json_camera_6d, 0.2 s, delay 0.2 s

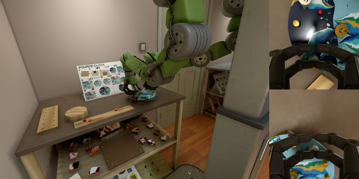R 133 1 942, 10 88 46, 92 9 -38, 5, tips 18 -11 129, 18 10 129, -18 7 125, -18 -7 124. L -18 34 866, 11 88 47, 92 9 -39, 3, tips 19 10 129, 18 -9 129, -18 -7 127, -18 7 127. Base. Camera 1211, -5 -94 -34
{"right": {"position": [0.133, 0.001, 0.942], "rotation": [0.376, -0.462, 0.803, 0.921, 0.092, -0.379], "gripper": 0.005, "thumb": [0.018, -0.011, 0.129], "index": [0.018, 0.010, 0.129], "middle": [-0.018, 0.007, 0.125], "ring": [-0.018, -0.007, 0.124]}, "left": {"position": [-0.018, 0.034, 0.866], "rotation": [0.384, -0.473, 0.793, 0.917, 0.094, -0.388], "gripper": 0.003, "thumb": [0.019, 0.010, 0.129], "index": [0.018, -0.009, 0.129], "middle": [-0.018, -0.007, 0.127], "ring": [-0.018, 0.007, 0.127]}, "base": [0.000, 0.000, 0.000]}

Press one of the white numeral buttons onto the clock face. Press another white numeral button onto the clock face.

{"right": {"position": [0.123, -0.020, 0.944], "rotation": [0.380, -0.477, 0.792, 0.918, 0.090, -0.386], "gripper": 0.000, "thumb": [0.018, 0.001, 0.123], "index": [0.018, -0.008, 0.119], "middle": [-0.018, -0.005, 0.119], "ring": [-0.018, 0.005, 0.119]}, "left": {"position": [-0.013, 0.021, 0.852], "rotation": [0.382, -0.476, 0.792, 0.917, 0.088, -0.389], "gripper": 0.005, "thumb": [0.019, 0.009, 0.130], "index": [0.018, -0.010, 0.131], "middle": [-0.018, -0.012, 0.131], "ring": [-0.018, 0.012, 0.131]}, "base": [0.000, 0.000, 0.000]}
